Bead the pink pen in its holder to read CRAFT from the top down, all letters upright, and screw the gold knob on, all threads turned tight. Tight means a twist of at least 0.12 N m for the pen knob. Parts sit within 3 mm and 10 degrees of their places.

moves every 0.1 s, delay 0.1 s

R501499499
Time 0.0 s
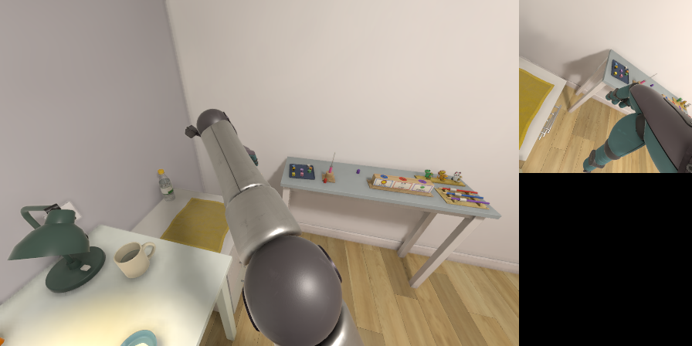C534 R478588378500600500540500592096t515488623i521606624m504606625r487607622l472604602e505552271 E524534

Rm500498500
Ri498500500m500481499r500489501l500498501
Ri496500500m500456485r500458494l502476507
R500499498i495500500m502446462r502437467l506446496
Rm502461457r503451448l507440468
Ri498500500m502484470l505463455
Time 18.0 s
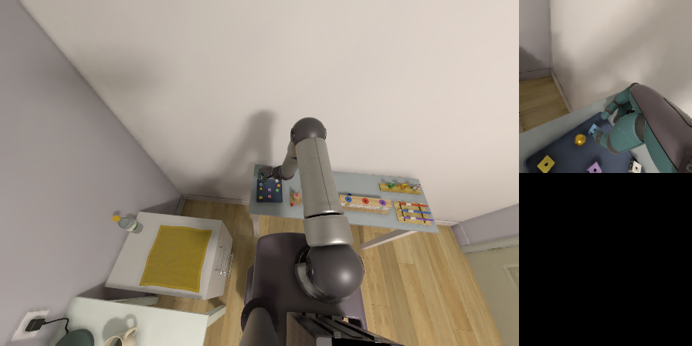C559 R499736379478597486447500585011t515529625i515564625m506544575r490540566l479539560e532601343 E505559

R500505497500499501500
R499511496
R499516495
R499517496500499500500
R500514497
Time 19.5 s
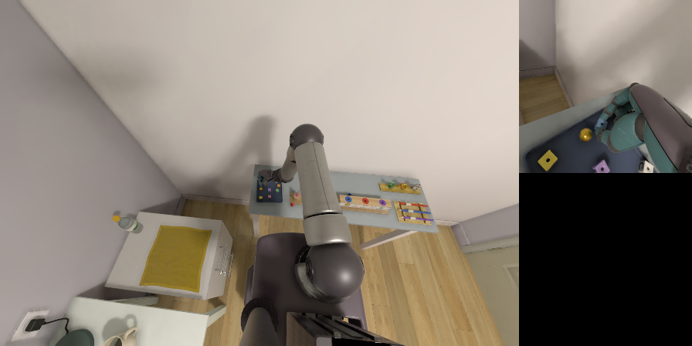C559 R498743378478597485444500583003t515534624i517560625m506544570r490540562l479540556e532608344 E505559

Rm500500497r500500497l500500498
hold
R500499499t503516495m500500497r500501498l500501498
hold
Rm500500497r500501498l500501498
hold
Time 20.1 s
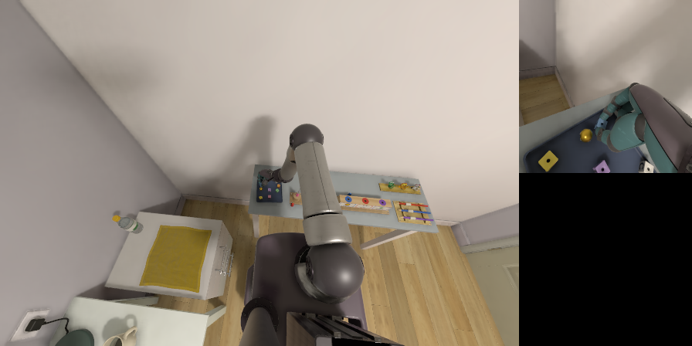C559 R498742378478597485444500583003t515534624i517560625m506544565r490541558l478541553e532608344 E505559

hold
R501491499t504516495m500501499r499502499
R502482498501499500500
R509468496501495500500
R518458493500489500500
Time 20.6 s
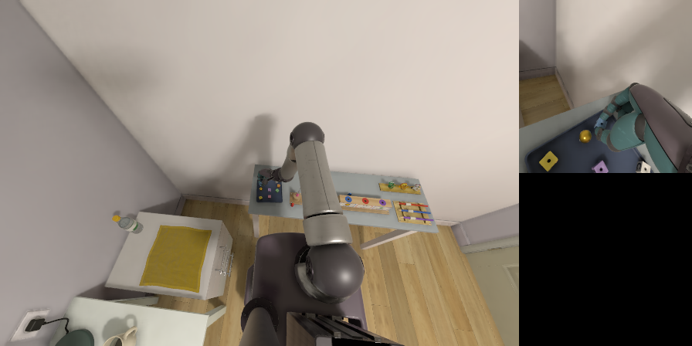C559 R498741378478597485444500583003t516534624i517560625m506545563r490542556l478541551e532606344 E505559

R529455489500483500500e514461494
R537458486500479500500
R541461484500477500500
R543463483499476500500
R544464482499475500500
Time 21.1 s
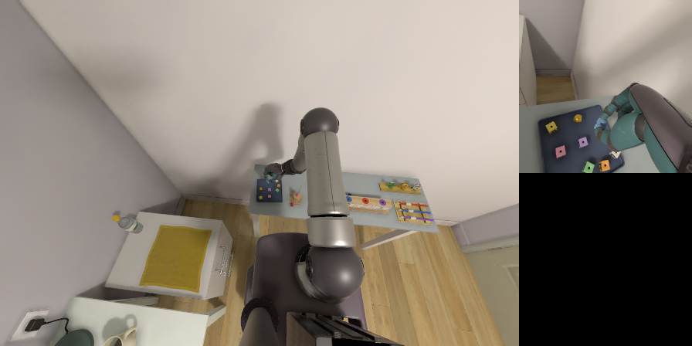C559 R510723374483597482426499567003t516534624i517560625m506545563r490543556l478541551e537591342 E505559

R544464482499475500500
R544464482499475500500
R544463483499475500500
R544464483499475500500
R544465483499475500500
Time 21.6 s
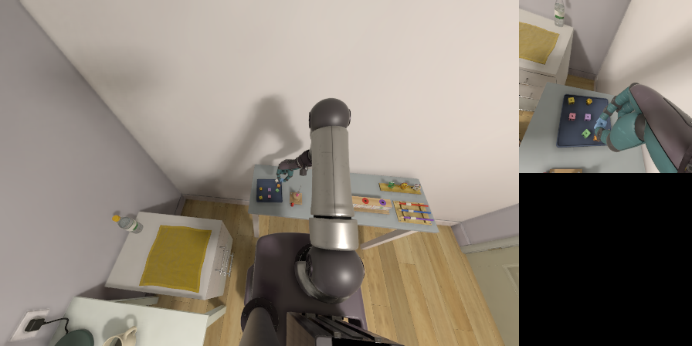C559 R527709367490597477408500538003t516534624i517560625m506545563r490543556l478541551e540582338 E505559

R545470482499475500500
R544476483499476500500t504516494i501485494
R538485485499480500500
R530493488500485500500
R518498492500491500500
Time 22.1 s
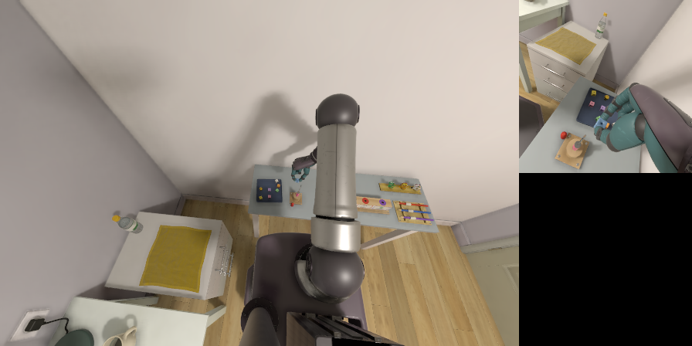C559 R543699361497597475400500510003t517534624i516560625m506545563r490543556l478541551e543577337 E505559

hold
R503499498
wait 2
Rt501515495
R500500499
R500500497500497500500
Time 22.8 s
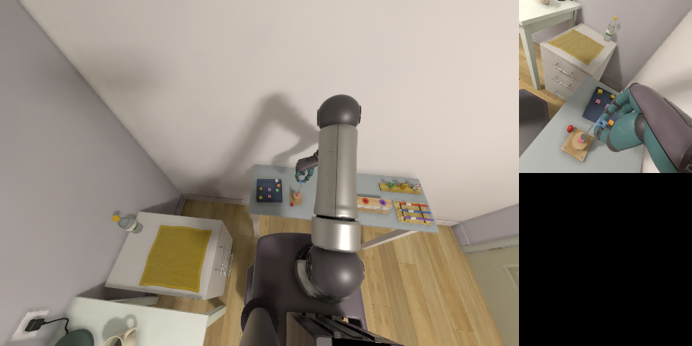C559 R547699359499597474400500502003t518535624i516560625m506545563r490543556l478541551e544578337 E505559

R501501496500494500500
R501501493501489500500
R501502492501487500500
R501503492501488500500
R501506494500492500500
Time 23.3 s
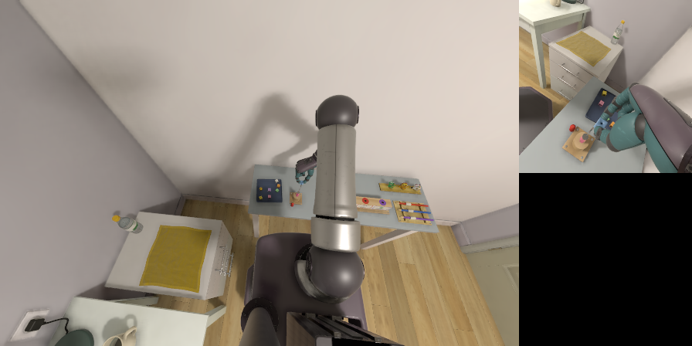C559 R548699358502597475400500492003t518534624i516560625m506545563r490543556l478541551e543578337 E505559

R501513496t500515495e503510504
R501521498500498500500
R500530499
R500536499
R500540498
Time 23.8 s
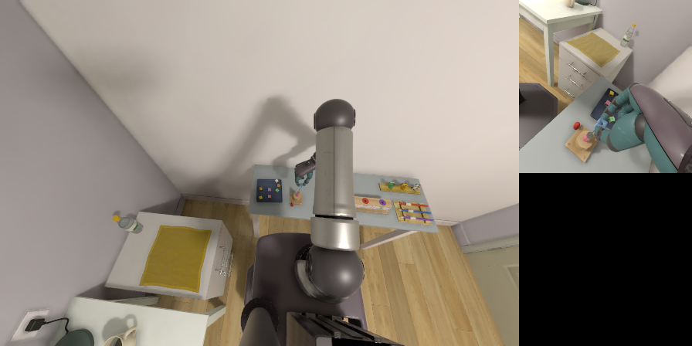C559 R548705357504597475401500485003t517534624i516560625m506545563r490543556l478541551e543583339 E505559

R500541499
R501535499
R500526499t500512496i502488496
R500515499501499500500t500504499i501496499
Rt500499500i500501500
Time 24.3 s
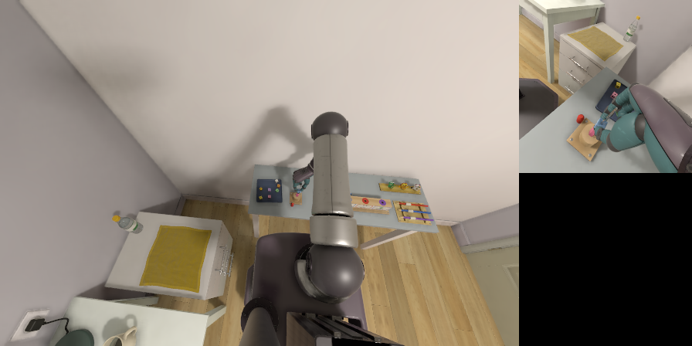C559 R548720357504597475401500485003t516534624i516560625m506545563r490543556l478541551e545596342 E505559

Rt501497500i500503500
R500500499500499500500t500495500i499505500
Rt499494500i499506500m500499505r500500503l500499502
Ri500503500m500499504r500499504l501498505
Ri500501500m500499507r500498507l500499504
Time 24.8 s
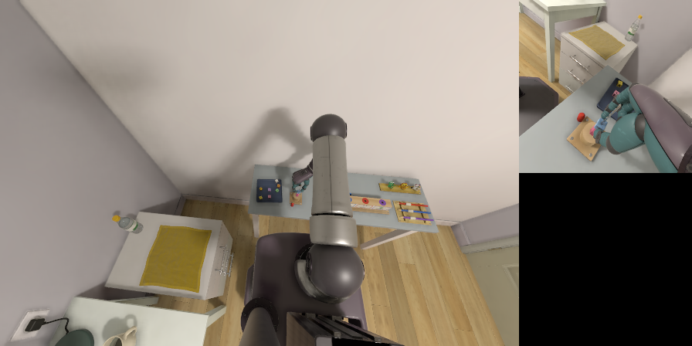C559 R548722357504597476401500484012t516529624i515566625m506544564r490543557l478541552e545597342 E505559

Rm500500504r500499504
R501498499m500501504r500501503l500500502
R501491499m500500502r500500502
R501480499m500500502r500500502l501500502
R500463499m500500502e498469493
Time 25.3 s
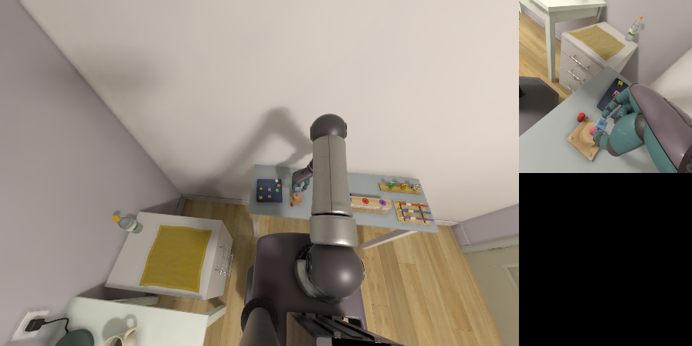C559 R548721357504597475401500483014t515526624i515567625m506544571r490541564l478540557e545597342 E505559

R500449499m500500502r500500501l501500502
R498442499m500500502r500499501
R494446501500498500500r500499501l500499501
R481466507500496500500t500504499i500495499
R469491512499493500500t500503500i500497500
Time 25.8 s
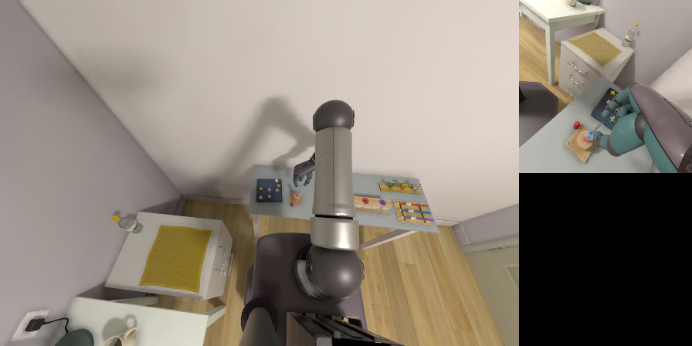C559 R547703357504597476401500483014t515526624i515567625m507543574r490540566l479539559e542582338 E505559

R462520516499490500500t500505499i501495499m500500499
R461542516499488500500t500500501i500500501m499500500
R462555516500488500500t500503499i500496499
R463561515500488500500t499498500i499502500m500500501e483562514
R464563514500488500500t499499500e485565510
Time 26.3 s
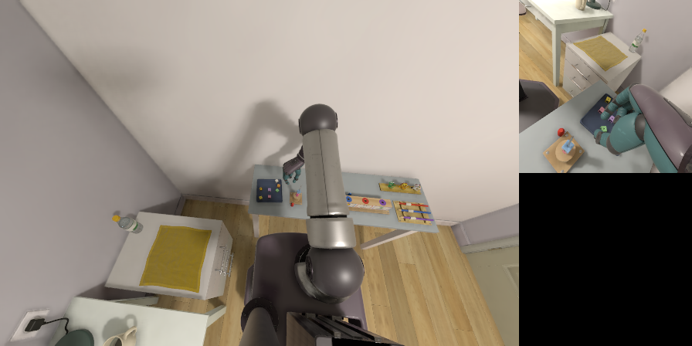C559 R534710363507597475404500471008t515530624i516563625m506543574r490540566l478539559e534590341 E505559

R466561513500488500500
R471550510500490500500t500499501
R478537507501493500500
R488522504501496500500
hold
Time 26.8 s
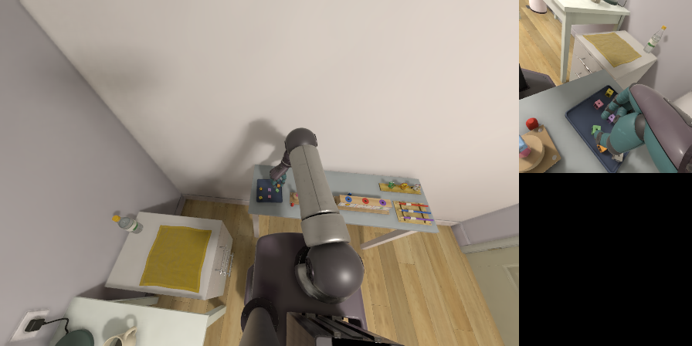C559 R522731368511596476409500457010t515529624i515565625m506544574r490540566l478539559e528614343 E505559

hold
hold
hold
R500499499
R500500499500499500500
R501506497500497500500
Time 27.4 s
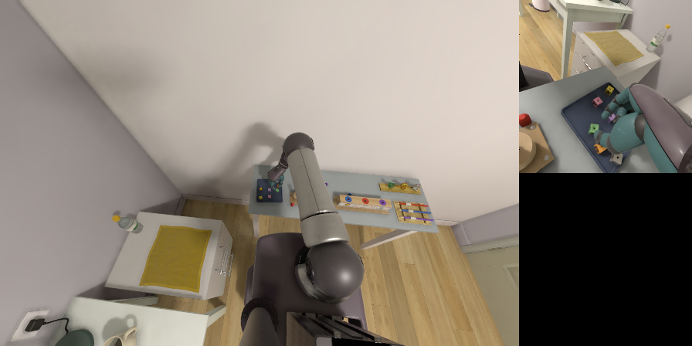C559 R520735369512597477411500455011t515529625i515565625m506544574r490540566l478539559e527617343 E505559

R503514496500494500500
R504518495500494500500
R503518496500495500500
R502514497
R501509498t500506500i500497501
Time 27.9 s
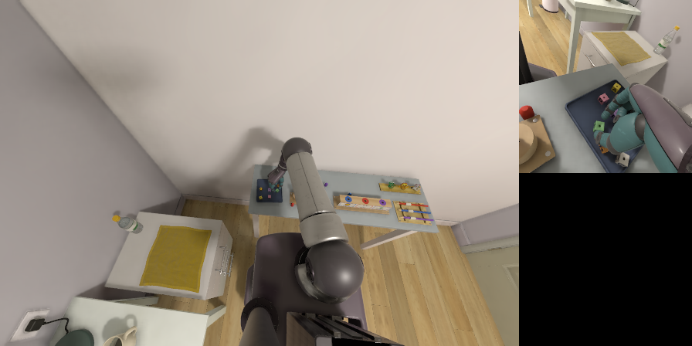C559 R521741368513596477414500450011t515529625i515565625m506544574r490540566l478539559e527622343 E505559

R501505499501499501500
R501502499501498501500t500506500i500495500
Ri501495500
R501500499500499500500t500506498i501492498m500500499
Rt501512495i502486495m500500497r500500497l501501498
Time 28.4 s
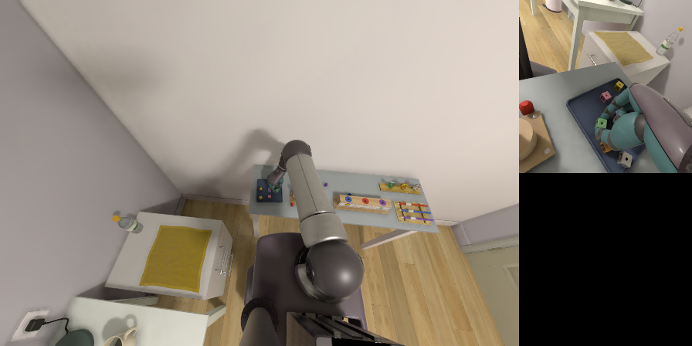C559 R521742368513597478415500448004t515534625i515562626m506543574r490540566l478539559e527625343 E505559

Rt502517494i503482493
Rt502518494m500500497r500500497l501501497
Rm500500497r500500497
Rm500500497l500500498
Rm500500497r500500497l500500498
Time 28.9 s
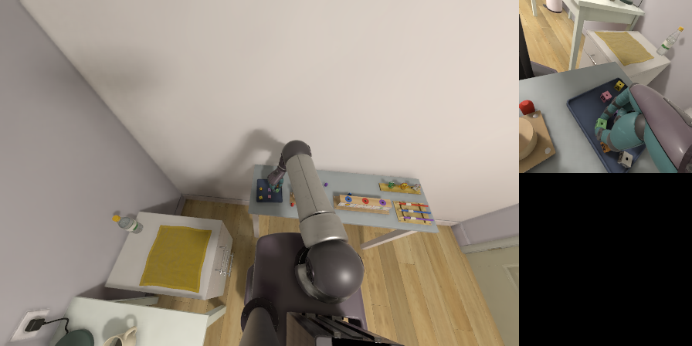C559 R521743368513597478415500448003t515534624i516560625m507544570r490540562l479540556e527625343 E505559

hold
Rm500500497r500501497l500501498
hold
Rm500500497r500501498l500501498
hold
Rm500501497r500501498l500501498
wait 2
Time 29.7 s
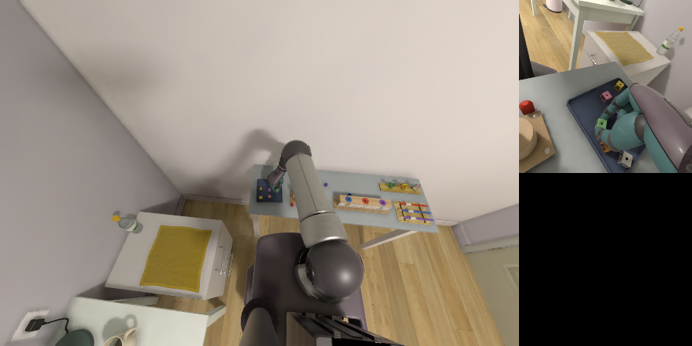C559 R521743368513597478415500448003t515534624i516560625m507544564r490541557l478541552e527625343 E505559

R501493498
R502484498
R505469497500503500500
R510457497500507500500e505453504
R516451495500513500500
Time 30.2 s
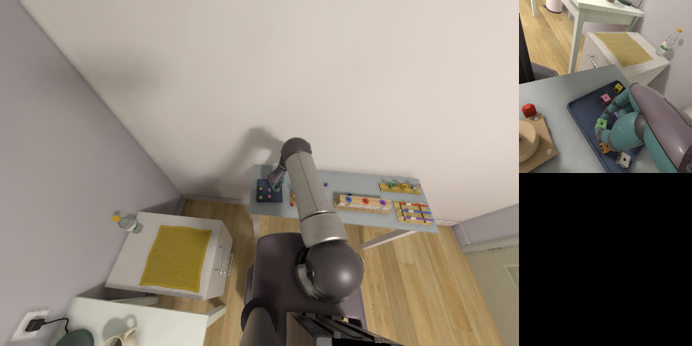C559 R521739367513597478414500448003t515534624i516560625m507545563r490542556l478542551e526621343 E505559

R522451493500518500500
R526453491500521500500
R527454491500523500500
R528454491500523500500
R528454491499523500500
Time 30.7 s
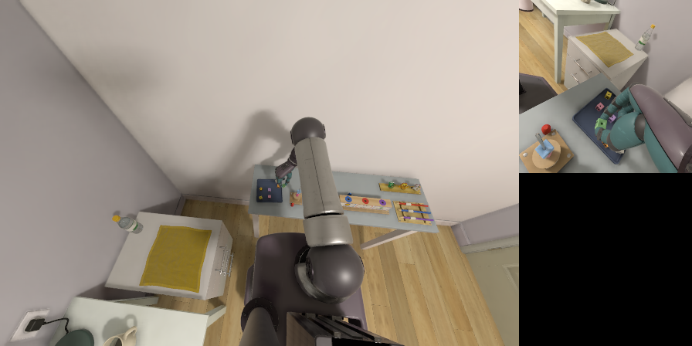C559 R529720365508597476405500469003t515534624i516560625m507545563r490542556l478542551e532599343 E505559

R528454490499523500500e524454487
R529456490500523500500
R531464489500522501500
R533474489500521500500
R531485489500518500500
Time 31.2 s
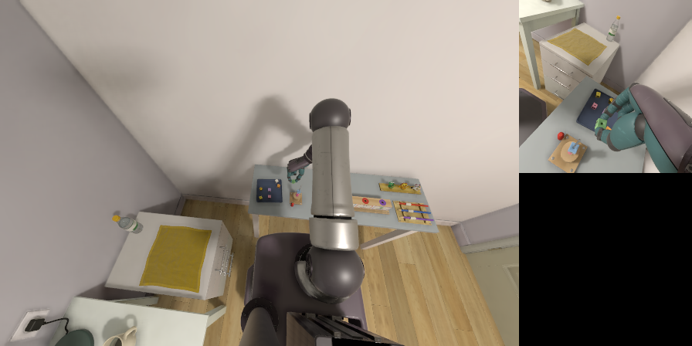C559 R540703362500597475400500500003t515534624i516560625m507545563r490542556l478542551e541580338 E505559

R525493491500513500500
R516497494500508500500
hold
hold
hold
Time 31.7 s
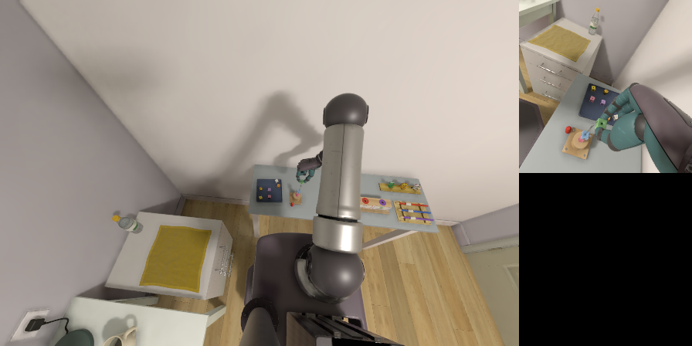C559 R548699359495597475402500518003t515534624i516560625m507545563r490542556l478542551e547576336 E505559

hold
R499501494500502500500
R498502490500504500500
R498506490
R499510493
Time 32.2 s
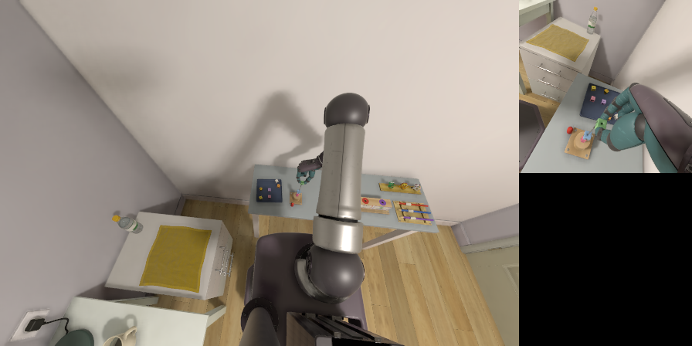C559 R548699358495597475402500520003t515534624i516560625m507545563r490542556l478542551e547576335 E505559

R500520496500501500500
R500529498
R500537499
R500539499
R500534499
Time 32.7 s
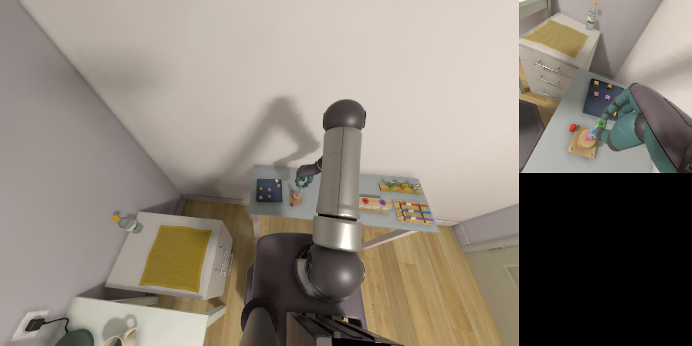C559 R548709357495597475402500522003t515534624i516560625m507545563r490542556l478542551e549582338 E505559

R500526499t501514496i502488496r500501500
R500516499501499500500t500505499i500496499
Rt500499500i500501500r500499500
R500503499500498500500t500497500i500503500r500499500
R500500499500499500500t500495500i500504500
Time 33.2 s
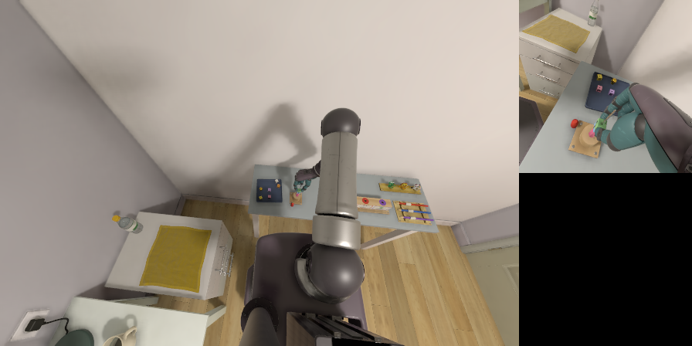C559 R548718357495597475402500521006t515533625i515562626m507545563r490542556l478542551e550590340 E505559

Rt500493500i500506500m500499505r500500503l500498504
Rt500495500m500499504r500499504l500499503
Ri500502500m500499507r500499507l501498505
Rl501500503
R501498499m499501504r500500502l500500503
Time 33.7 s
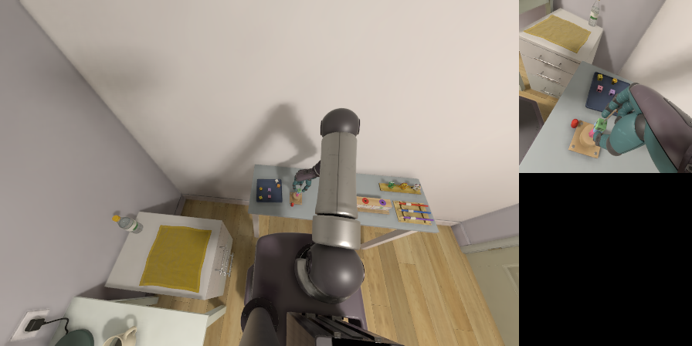C559 R548718357495597475402500520015t515526625i515568626m507543569r491540562l478540555e550591340 E505559

R501491499m499500502r500500502l500500502
R501481499m500500502e500483495
R500464499m500500502r500500502l500500501
R499451499m500500502r500500502l500500501
R494449499500502500500m500500502
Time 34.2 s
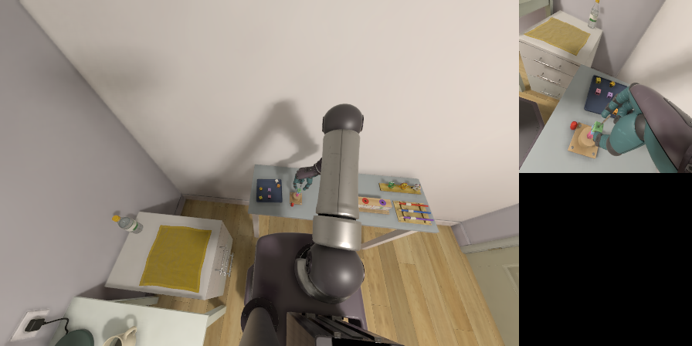C559 R548713357495597475402500521015t515526625i516568626m506544572r490540565l478540558e550586339 E505559

R486457499500505500500t500502500i500498500l501499501
R471479499500511500500t500506499i500493499m500500499r500500499l501499500
R459501499500517500500t500501500i500498500m500500501r499500500l500499501
R450522499500522500500t500501500m500500501
R448535499500524500500m500500501
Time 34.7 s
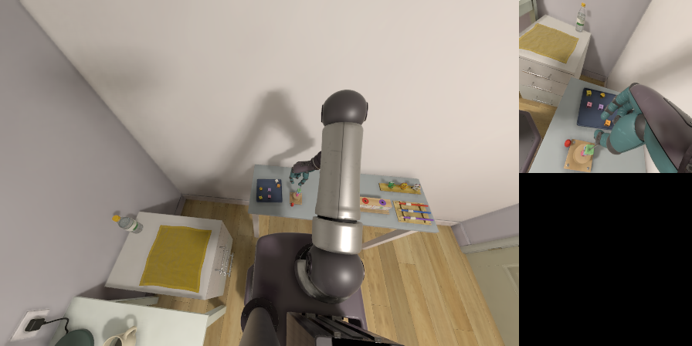C559 R539701357492597476406500533010t515529624i516564626m506543574r490540566l479539559e545573335 E505559

R447542499500525500500i499500500
R448545499500526501500
R448546498500526501500
R448547498500526500500
R448547498500526500500
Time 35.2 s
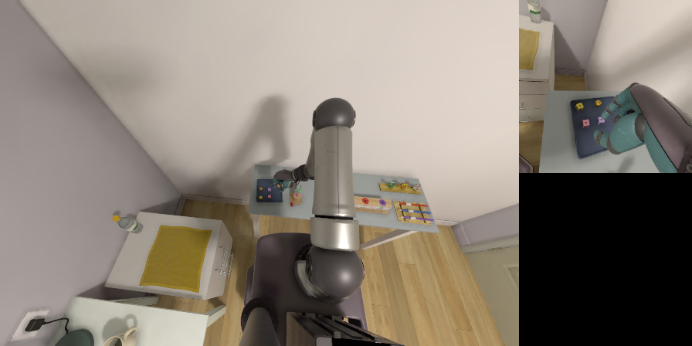C559 R517718357483597480422500563010t515529624i515565626m506543574r490540566l478539560e542581338 E505559

R450545497500525500500
R459538497500520500500
R470528497500515499500
R483517498501510499500
hold
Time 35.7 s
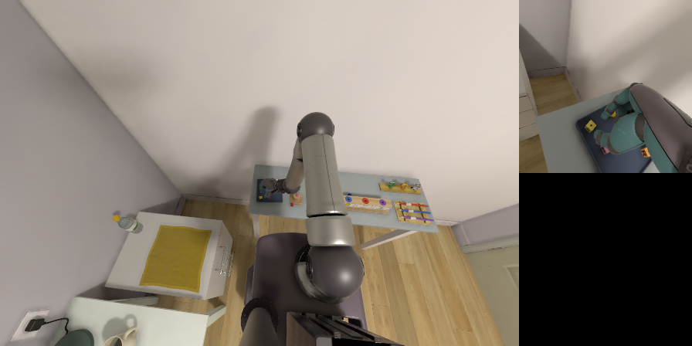C559 R501732357479596484442501581010t515529624i515565626m506543574r490540566l478539560e536596343 E505559

R498503499501502500500
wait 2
R501499500
R500500500
R499506499
R497513498500501500500
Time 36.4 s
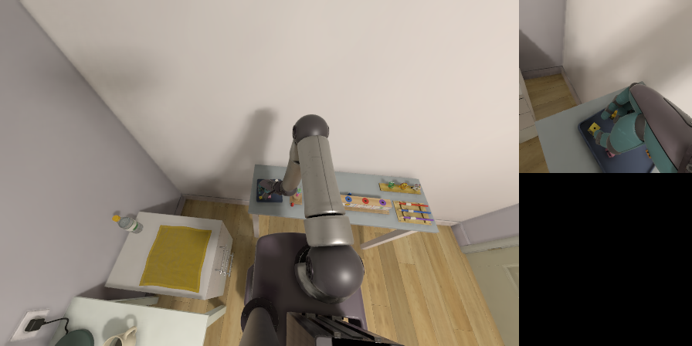C559 R499735357479597486446500584010t515529624i515565626m506543574r490540566l478539560e533598343 E505559

R497517497
R497518497
R499514498
R500510498t500505500i501494500
hold
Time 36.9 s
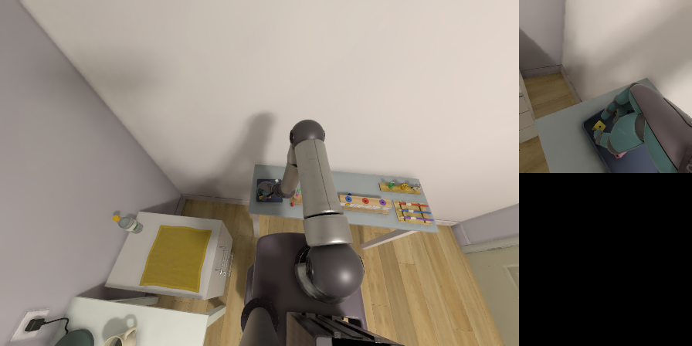C559 R498740356478597486446500584010t515529624i515565626m506543574r490540566l478539560e531604344 E505559

R501502499500499501500t500505500i501493500
Rt500503499i500496499
R501500499500499500500t501509497i502490496m500500498r500500498l501501498
Rt502516495i503484494m500500497r500500497
Rt502517494i503483493m500500497l501501497
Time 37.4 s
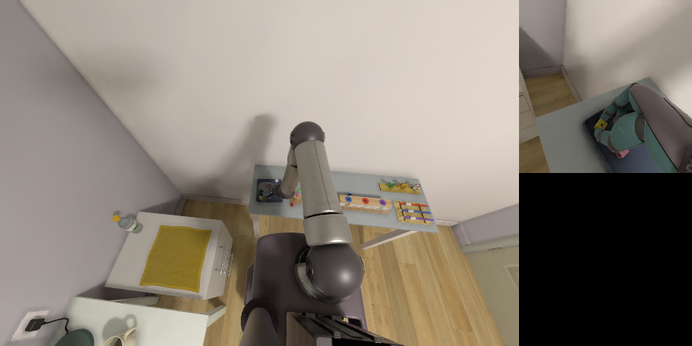C559 R497742356478596486446500584005t515532624i516560626m506543574r490540566l478539559e532606344 E505559

Rt501517494m500500497r500500497
Rt502517494m500500497r500500497l501500498
R500498499m500500497r500500497l500500498
R500492499m500500497r500500497l500500498
R502483499
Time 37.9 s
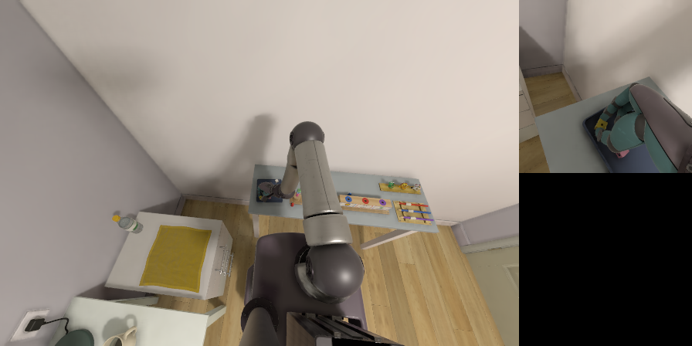C559 R498742356479597486445500584003t514533624i516559625m506544569r490540561l479540555e532605344 E505559

R511470499500503500500m500500497r500501497l500501498
R522459499501506500500
R536454498500510501500m500500497r500501498l500501498
R546454498500514501500
R552455498500516501500
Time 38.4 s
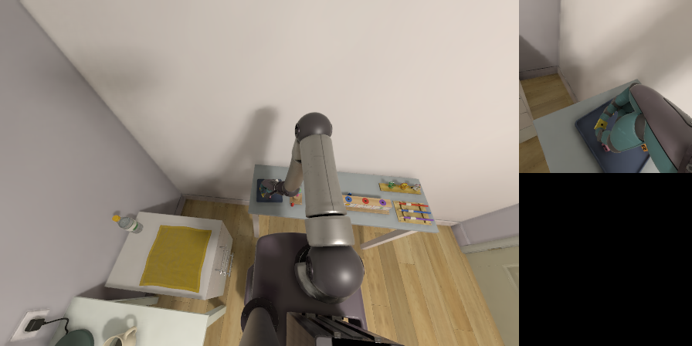C559 R503731356478597487450500587003t514533624i516559625m507544565r490541558l478541552e535594342 E505559

R555456498500517500500t504517495i502484494m500501498r500501499l500501499e529457484
R556456498500517500500e529457481
R556457498500517500500
R557457498500517500500
R557458497500517500500
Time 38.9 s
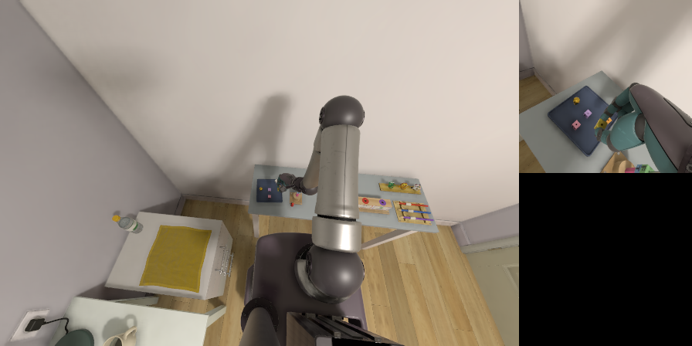C559 R521715357475597492468500595004t515533624i516559625m507545562r490542556l478542551e547577336 E505559

R558463497500517500500
R557469497500516500500
R549480498500513500500
R538489499500510500500
R523496498
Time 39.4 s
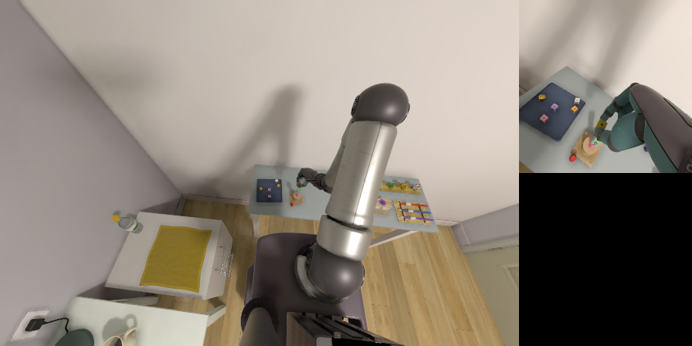C559 R546700357474597499493499600004t515533624i516559625m507545562r490542556l478542551e559563326 E505559

R512499499
hold
hold
hold
R495500499499499500500
R491501500499497500500
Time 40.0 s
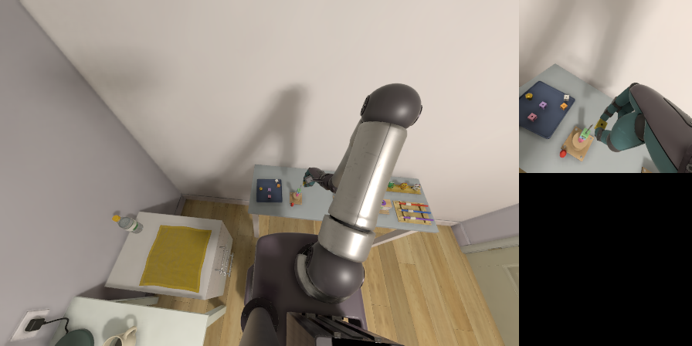C559 R552699356474597500498500600004t515533624i516559625m507545562r490542556l478542551e562563324 E505559

R490504500499497500500
R492507500499497500500
R495514499
R498521499
R499531498e499530519
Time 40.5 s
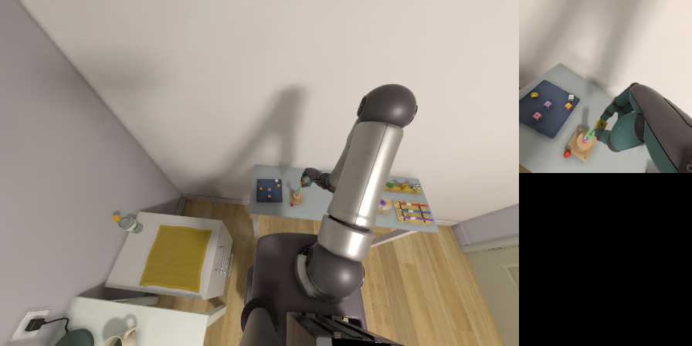C559 R549700357474597498495501600004t515533624i516559625m507545562r490542556l478542551e561564326 E505559

R499536500t501517494i503483494r500501499
R500529499
R500521498t501513496i502487496r500501500
R500512499500499500500t501504499i500496499r500500501
R500506499500498500500t501499500i500501500
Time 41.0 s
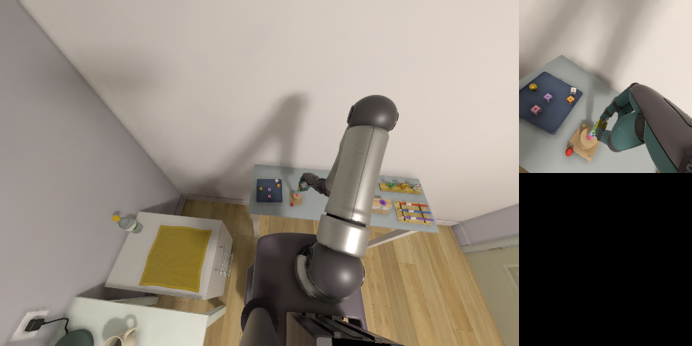C559 R548712356474596497494501600004t514533624i516559626m507545562r490543556l478542551e561575332 E505559

Rt501497500i500503499r500499500
Rt501495500i500504499
Rt500494500i499507500m500499505r500498504l501498502
Rt500496500i499505500m500499504r500499504l501497504
Rm500499507l500499504
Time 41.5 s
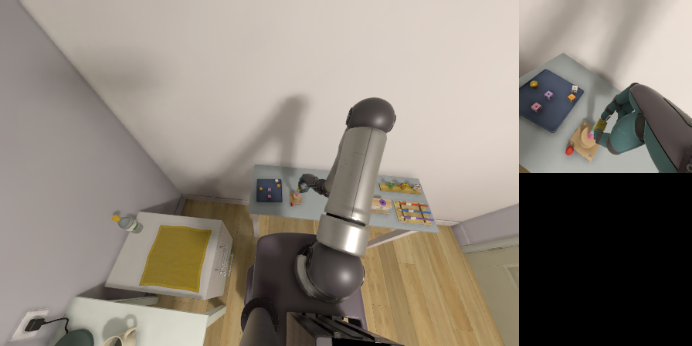C559 R548714356474596496492502600012t515528624i515564625m507544563r490541557l478541552e561577333 E505559

Rm500500504r500500505l500499502
R500498499l500500502
R500491499m500500502r500499505
R500482499r500500502l501500502
R500468499m499500502r500500501
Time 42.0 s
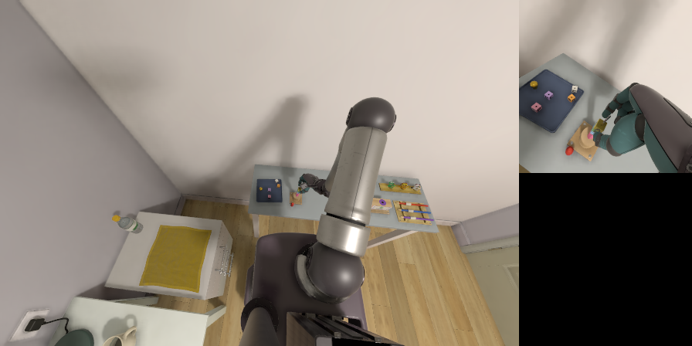C559 R548713356474596496492502600015t515526624i515568625m507543570r490540565l478540556e561576333 E505559

R498457500t500503500i500497500m499500504l501500503
R491459507500502500500t501505499i501497499m500500503l500500502
R481470514500504500500t500502500i500498500
R468489525501508500500t500504499i500496499
R459506532501511500500t500499501i500499501
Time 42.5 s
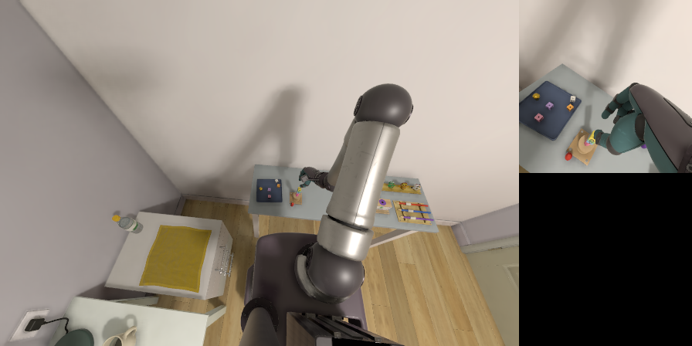C559 R546700359474597497494501600010t516529624i515565624m506543574r490540566l479539559e558563326 E505559

R457525533501513500500t500504499i500497499e448526527
R461540529500513500500t500498501i500502501e447540531
R469553522501513500500i500501500e451552532
R477560516501513499500
R484564511501512499500
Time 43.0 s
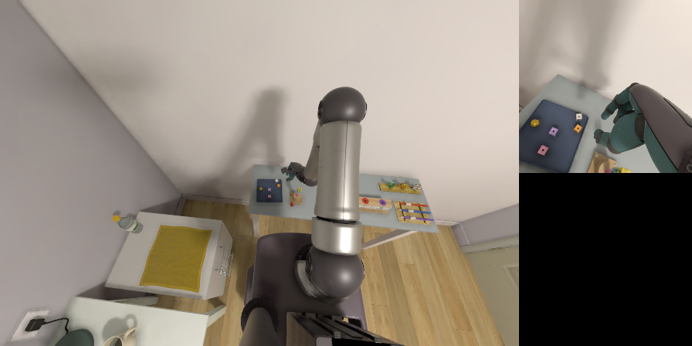C559 R531709371474596502510501599010t515529625i515565625m507543574r490540566l479539559e541573335 E505559

R488563509501511499500
R491553506501509499500
R493539504501507500500
R496522502
hold
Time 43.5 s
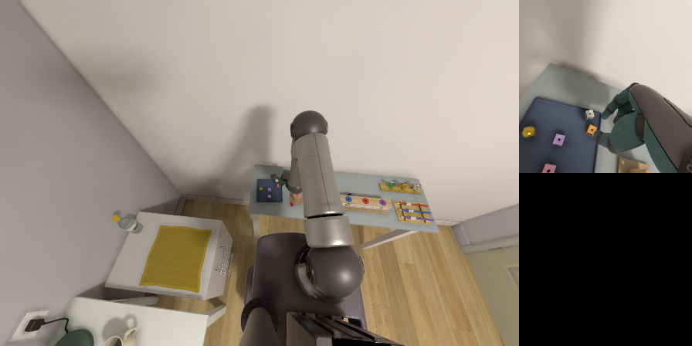C559 R526732375475597506524500597010t515528625i515564625m507543574r490540566l479539559e530595342 E505559

hold
R501501499
hold
hold
R499506499
